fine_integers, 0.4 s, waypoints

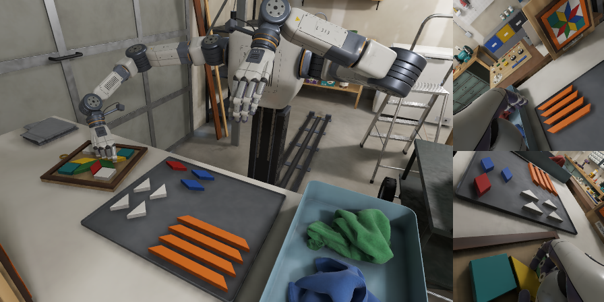R 504 -435 21, -3 2 -100, 50 86 0, 21, tips 17 22 107, 17 70 108, 6 45 63, -10 42 57, -22 42 52. L 525 113 359, 0 0 -100, -100 0 0, 96, tips 15 12 123, 21 -106 124, 4 -106 125, -13 -107 122, -28 -104 102. Base. Camera 1102 347 608, -77 -37 -52, -45 89 3
50384,-43529,2138,-8120,-30027,-131,2085,1693,2158,10723,1705,6992,10805,636,4493,6291,-1041,4227,5661,-2185,4186,5151,52516,11257,35949,22205,-22214,4,9600,1508,1199,12309,2108,-10565,12424,400,-10619,12530,-1252,-10690,12154,-2813,-10438,10221,0,0,0

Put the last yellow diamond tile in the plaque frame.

50417,-43499,2149,-8132,-30048,-102,2220,1694,1958,10723,1708,7194,10808,638,4496,6282,-1011,4225,5688,-2143,4189,5150,52531,11265,35940,22204,-22215,2,9600,1508,1199,12309,2108,-10565,12424,400,-10619,12530,-1252,-10690,12154,-2812,-10438,10222,8,0,0
